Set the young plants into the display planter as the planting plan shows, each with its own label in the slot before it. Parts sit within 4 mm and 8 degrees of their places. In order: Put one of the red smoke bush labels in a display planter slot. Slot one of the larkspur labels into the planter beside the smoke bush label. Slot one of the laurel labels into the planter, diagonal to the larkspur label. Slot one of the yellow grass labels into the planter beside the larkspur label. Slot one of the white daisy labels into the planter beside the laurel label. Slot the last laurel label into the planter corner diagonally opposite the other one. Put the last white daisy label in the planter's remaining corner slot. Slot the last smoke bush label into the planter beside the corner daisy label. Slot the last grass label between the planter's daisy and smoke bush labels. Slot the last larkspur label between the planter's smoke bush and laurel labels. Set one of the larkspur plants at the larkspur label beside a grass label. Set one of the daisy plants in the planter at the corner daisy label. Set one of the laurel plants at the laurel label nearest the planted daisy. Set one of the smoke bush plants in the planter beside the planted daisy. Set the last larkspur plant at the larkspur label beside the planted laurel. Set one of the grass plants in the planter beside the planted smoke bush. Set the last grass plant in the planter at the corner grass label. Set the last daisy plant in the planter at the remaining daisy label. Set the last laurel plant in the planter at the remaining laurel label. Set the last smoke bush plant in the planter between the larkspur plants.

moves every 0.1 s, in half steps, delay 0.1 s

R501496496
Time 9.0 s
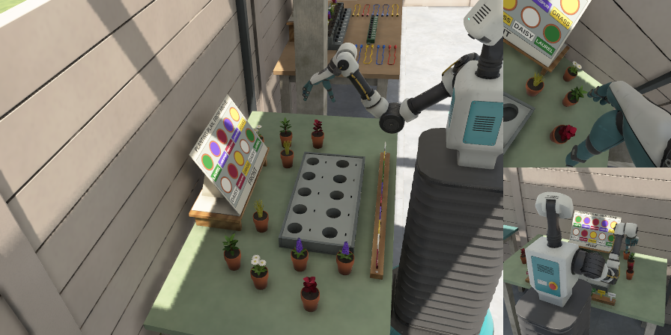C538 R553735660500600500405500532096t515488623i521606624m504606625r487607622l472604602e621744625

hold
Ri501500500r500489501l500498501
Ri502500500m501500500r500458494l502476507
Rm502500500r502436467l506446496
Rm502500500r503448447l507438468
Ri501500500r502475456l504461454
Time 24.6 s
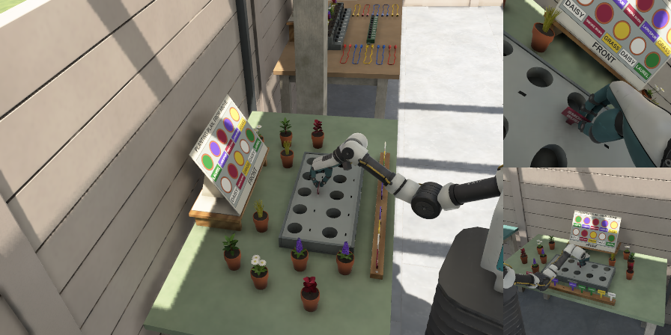C538 R542782578487599501404487524000t515539624i524553624m507552625r490543556l478542551e625760519

hold
hold
Rt501520492
Rt501510497i499496499m499495498
Rt500499500i500501500m500501500
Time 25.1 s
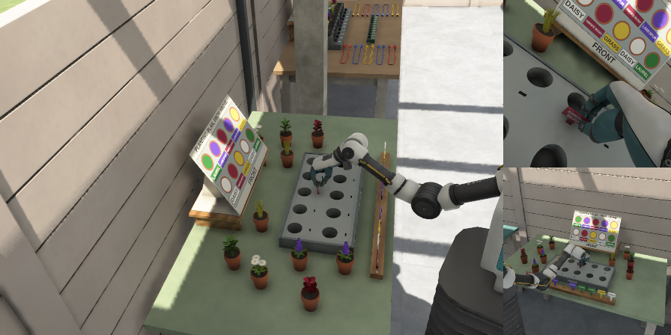C538 R542782578487599501404487524000t515539624i524553625m507552625r490543556l478542551e625760519

Rt500498500i500502500m500502500
Rt500497500i500503500m500503500
hold
Rt500500499i500501500m500501500
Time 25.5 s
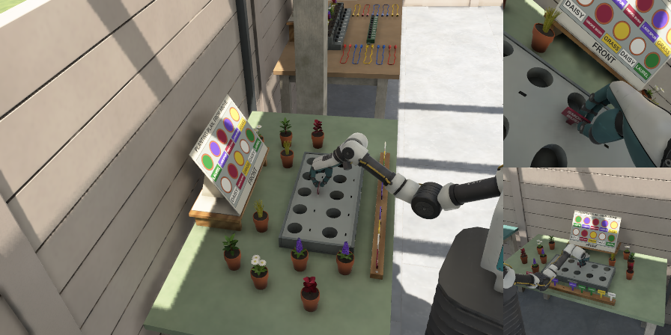C538 R542782578487599501404487524004t515536624i524556625m507554625r490543556l478542551e625760519

R501484498t500495500i500505500m500507500r500498504l501498502
R501466498i500505500m500507500r500499503l501497503
R505456498i500505500r500498507l501498506
R515458495501500498500
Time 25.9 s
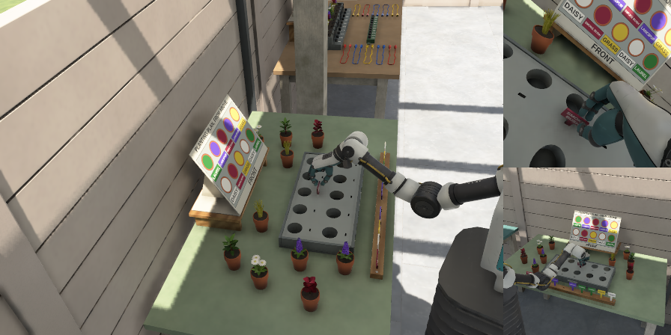C538 R542779578487599501404487524012t515533624i524560625m507560625r490542559l479540553e624759520

R536468491500500496500r500500504l500500503
R558478489499502493500i500501501r500500502l500500502
R583490486499502491500r500500502l500500502
R599494484497502490500
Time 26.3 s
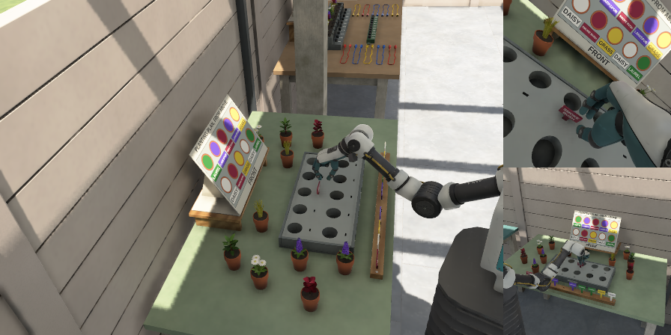C538 R549773577489599501404490525017t515531624i524562625m507562625r490541564l478539557e627761521

R606496482497502490500r500500502
R608496483496500488500r500499501
R609498481496500488500
R609498481496502488500
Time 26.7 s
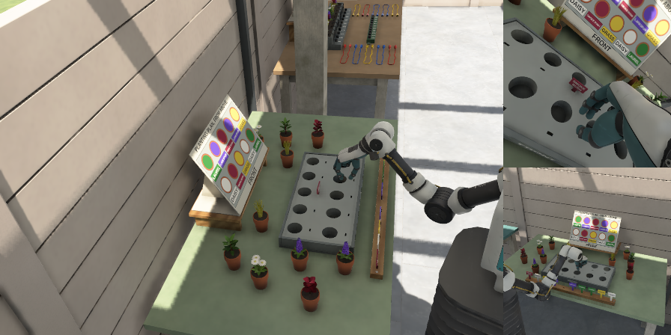C538 R570773574496600500404496526017t515531624i524563626m507562625r490541566l478539559e640770522

R602498482497502490500
R592496485497500490500
R576498487497500490500
R558498489
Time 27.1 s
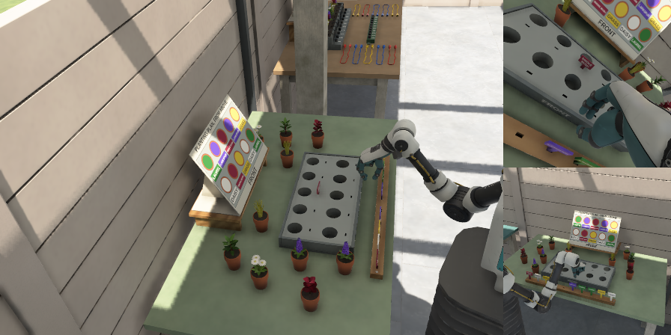C538 R591773572503600499404503527017t515531624i524563626m507562625r490540566l478539559e659774528

R536498491
R516496493499500497500
R503496497
hold
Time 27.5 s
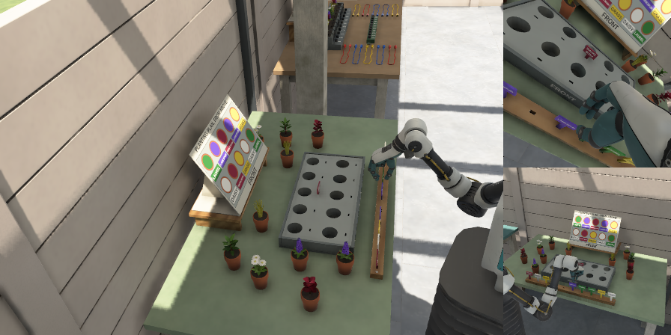C538 R599773570506600498404506527017t515531624i524563626m507562625r490540566l478539559e669774531

hold
hold
hold
hold
R501498498
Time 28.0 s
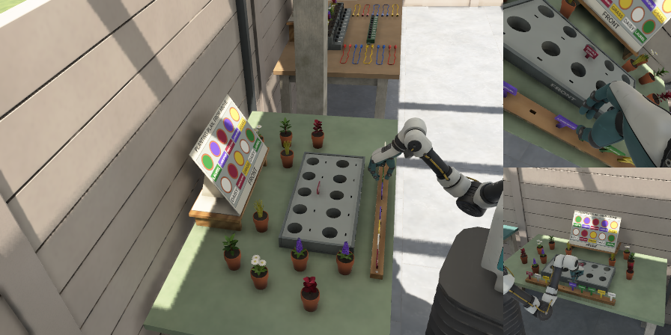C538 R599773570506600498404507527017t515531624i524563626m507562625r490540566l478539559e669774531

hold
hold
hold
R499512497
R499528497
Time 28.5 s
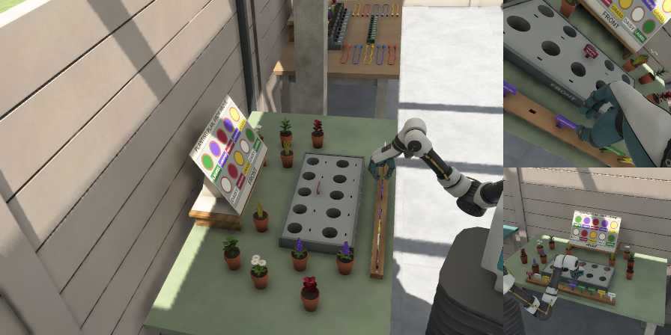C538 R599773571506600498404507527017t515531624i524563626m507562625r490540566l478539559e669774531

R499538497
R499534497499502502500t500505500i500494500m499495500
R499526497
R501518498t500505500i500493499m500495500
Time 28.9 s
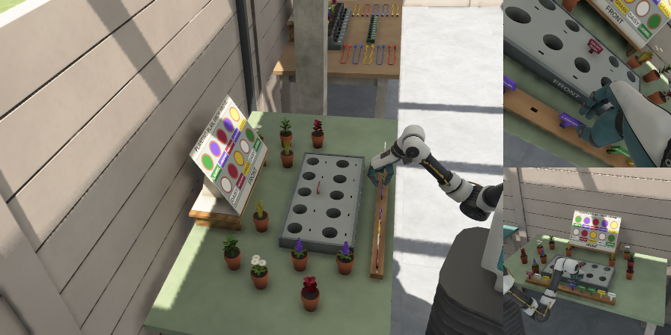C538 R599781571506600497404506528013t515533624i524560626m506560625r490540566l478539559e671776528

R501508498t500505500i500493499m500495500
Rt500505500i500494500m500495500
Rt500499500m500495500
Rt500502499i500499500m500499500
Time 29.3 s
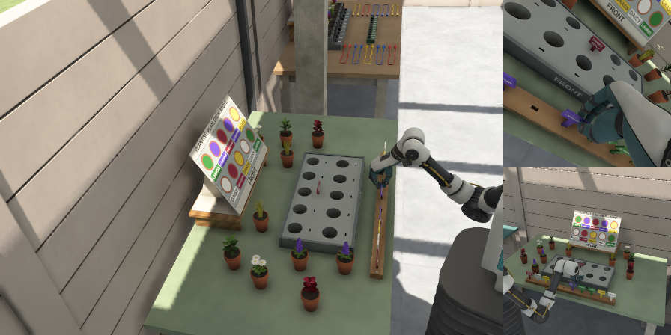C538 R599783571505600497404506528002t515537625i524553626m506554625r490540566l478539559e672777527

Rt501510497i499496498m500498498r500500499
Rt502519493i498494496m499495496r500500497l501500497
R500494496t502523491i497491495m499492495
R499478497r500500497
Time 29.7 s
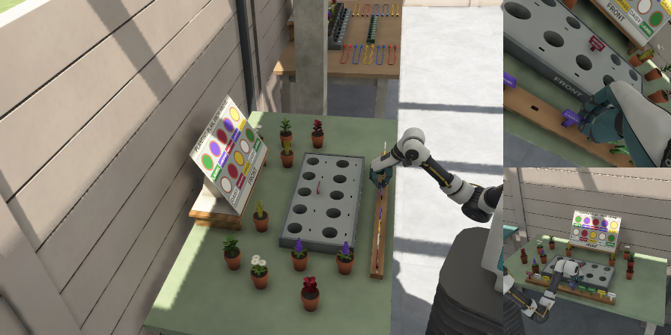C538 R599783571506600497404506528000t515538624i524553625m506553624r490540564l479539558e672777527

R496460499t502520492i498490496r500500497l501501498
R493450501l501501498
R484450507r500500497l500500498
R461456521502500501500i497490496r500500497l500500498
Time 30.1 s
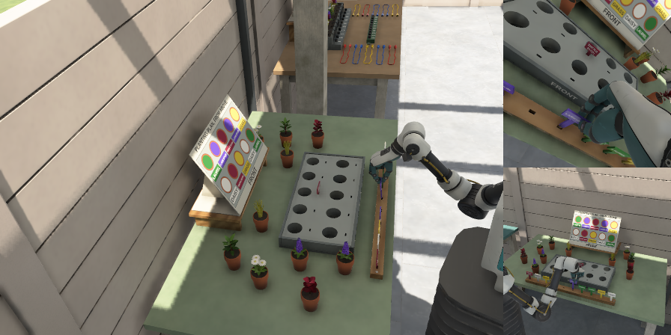C538 R598776571505600497404506528000t515539624i524553625m506553624r490540561l479540555e670775530

R439460534501500503500
R422468544501498503500r500501498l500501498
R413476551
R409482554503500503500
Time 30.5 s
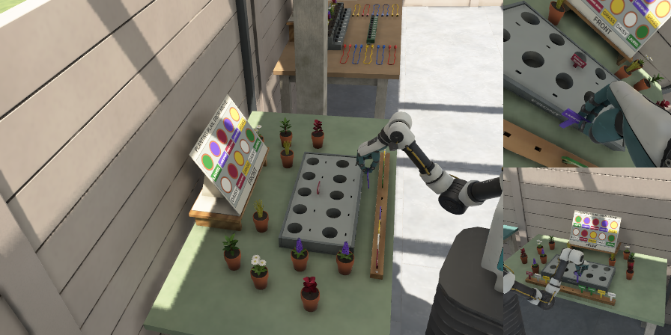C538 R585769579504600497404505527000t515539624i523553625m506553624r490540558l479540552e653770532

R409486554r500501499l500501499
R411488555505500504500
R412488553
R415490550505500504500r499501499
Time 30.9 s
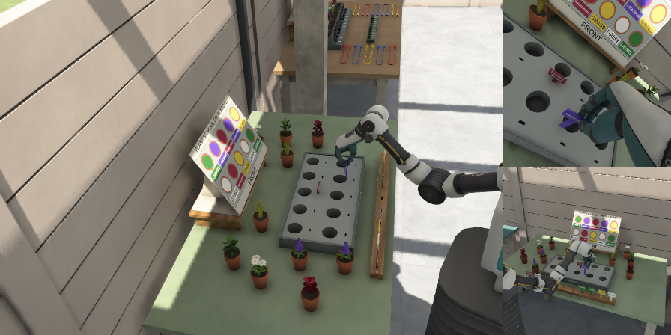C538 R567767591503600498404503527000t515539624i523553625m506553624r490541557l478542551e635757533

R421492548
R432498540
R444502532503500503500r500502499
R466512521
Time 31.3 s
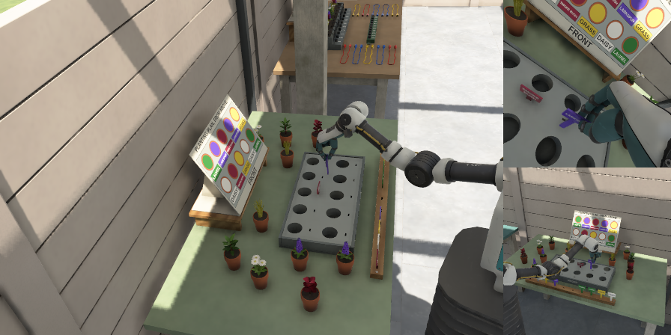C538 R551767600502600499404502527000t515539624i523553625m506553624r490542556l478542551e623739536

R485516511
R497514503504502501500
hold
hold
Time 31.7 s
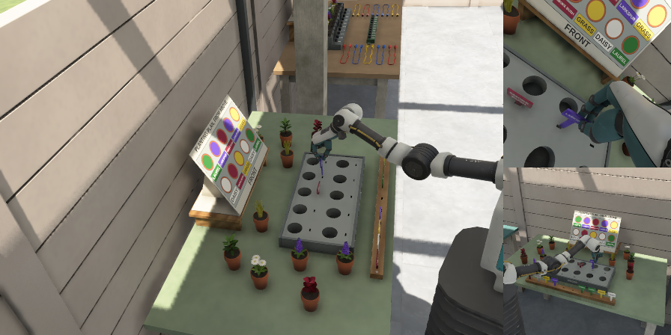C538 R547770603501600500404501527000t515539624i523553625m506553624r490543556l478542551e620732536

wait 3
R500496496
hold
hold
R502496494
hold
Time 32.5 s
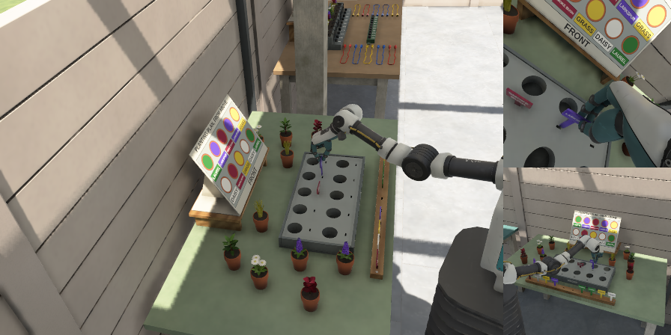C538 R547770603501600500404500528000t515539624i523553625m506553624r490543556l478542551e620733536

hold
R503498497499500502500
R505502498500500506500
R510504497500502511500
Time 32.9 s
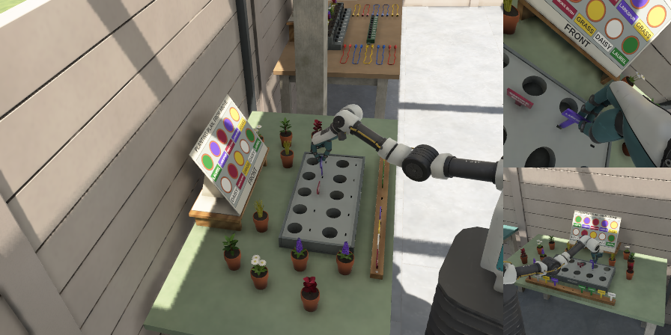C538 R547770602500600500404500528000t515539624i523553625m506553624r490543556l478542551e620733536

R510506497501502509500
R505506498
R501506496
R500508496
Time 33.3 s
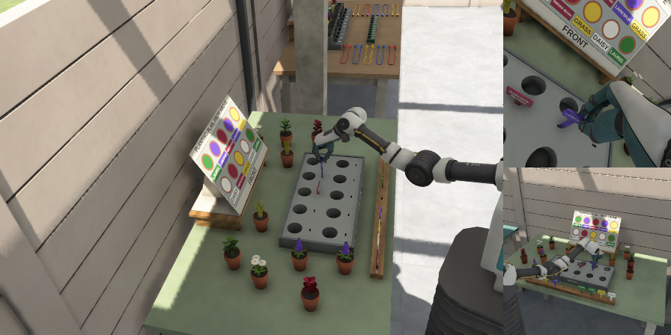C538 R548772603495600500404495528000t515539624i523553625m506553624r490543556l478542551e623739536

R500508496i497489495
R501508496
R501506496
R501506496
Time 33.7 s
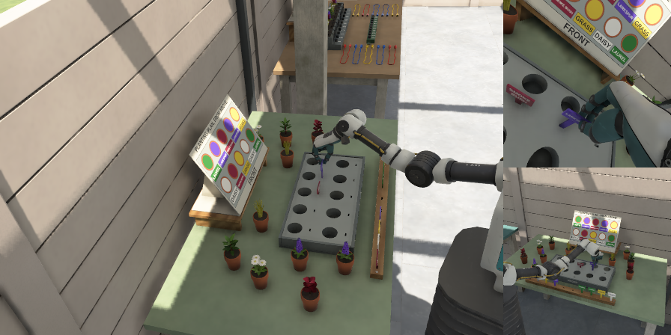C538 R548774602495600500404495528000t515539624i522553625m506553624r490543556l478542551e623740536

R501506496
R501508496
R501508496
R501508496
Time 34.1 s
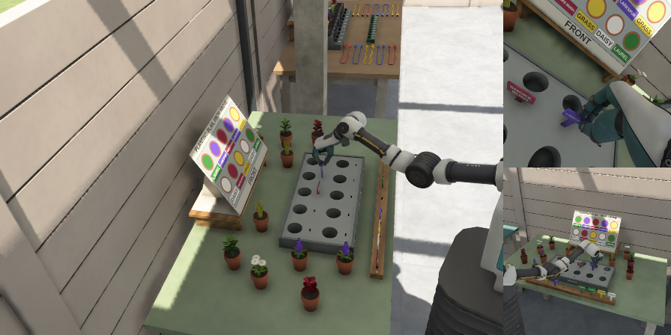C538 R548776602495600500404495528000t514539624i522553625m506553624r490543556l478542551e623740536

R501506496
R501506496
R501506496
R501508496
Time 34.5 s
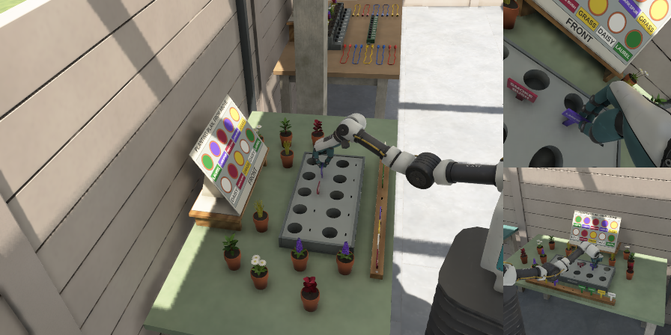C538 R548778602495600500404495528000t514539624i522553625m506553624r490543556l478542551e623741535

R499508497
R499508497
R501504496t502519493m500493497
R501506496
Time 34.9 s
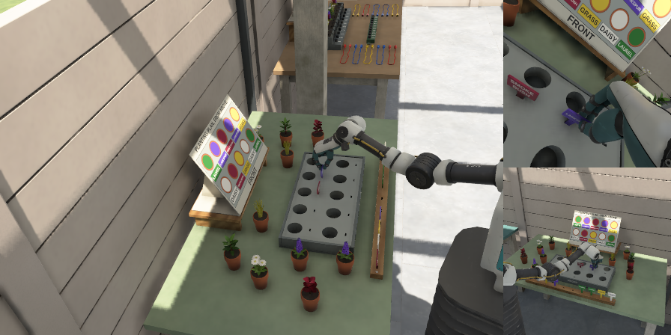C538 R548781603495600500404495528000t514539624i522553625m506553624r490543556l478542551e623741535

R501504496
hold
hold
Rt501512495i499493497m500495497
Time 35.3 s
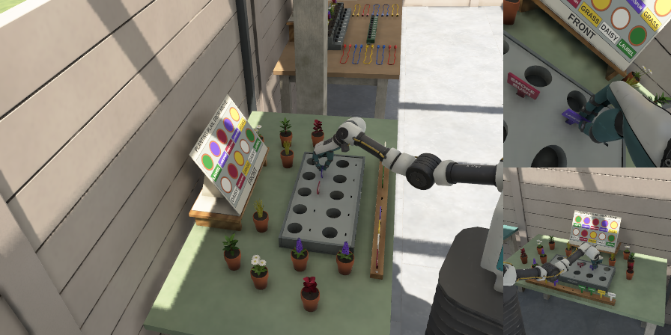C538 R548782602495600500404495528000t514539624i522553625m506554625r490543556l478542551e623742535

Rt500503499i500498499m500499499
Rt500498500i500502500m500502500
Rt500497500i500503500m500503500
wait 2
R501488498t500495500i500506500m500506500r500498502l500499501
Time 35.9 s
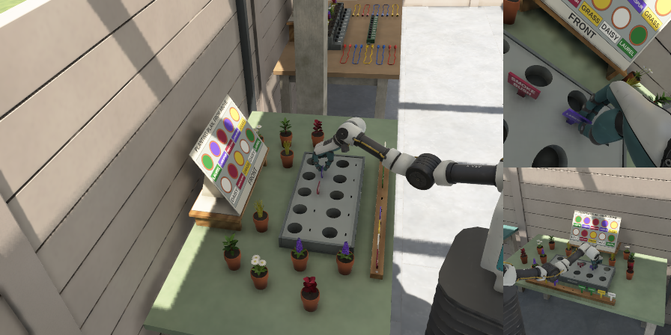C538 R548782602495600500404495528005t514536624i522556625m506556624r490543556l478542551e623742535

R501472496t501495500i501506500r500499503l501497503
R505456498m500505501r500498507l501498505
R514456497503500499500i501503501r500500505l500499503
R529464497505500498500r500499502l500500502
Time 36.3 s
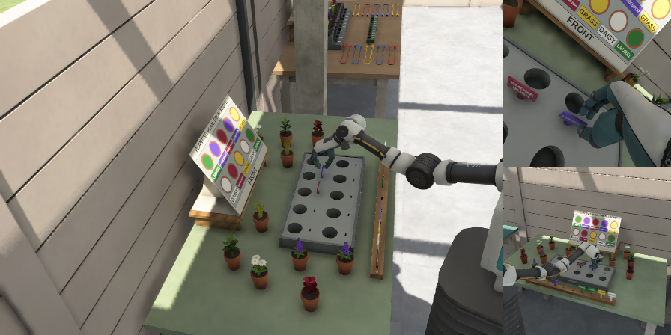C538 R548778602495600500404495528015t515532624i523561625m506562625r490542559l479539554e623741535

R553476495506500496500r500500502l500500502
R578486494507500494500r500500502
R597492495510498491500r500500502
R609496496511498489500r500500502l501500502
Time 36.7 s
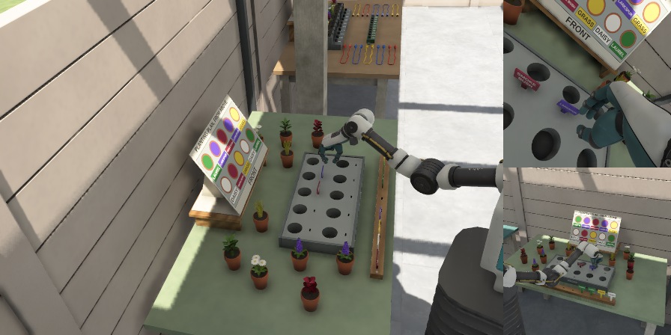C538 R558773603497600505404496528017t515531624i523563626m506563625r490541563l478539557e630749536

R614498496511498489500
R614498496511500489500
R612498495511500489500r500499501l500500501
R609498496511500489500
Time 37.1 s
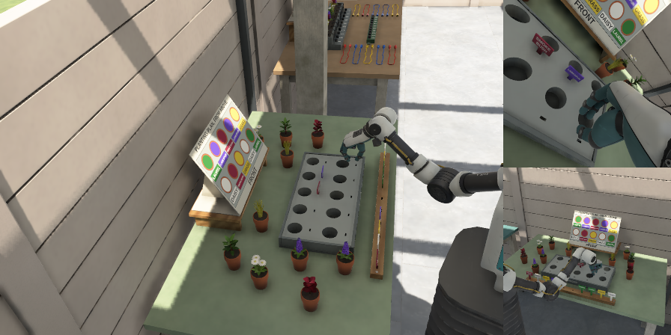C538 R581773603504599513404500527017t515531624i523563626m506563625r490541565l479539559e647761537

R603498496510498491500
R590498497507498492500
R571496496505500493500
R546496497504500495500
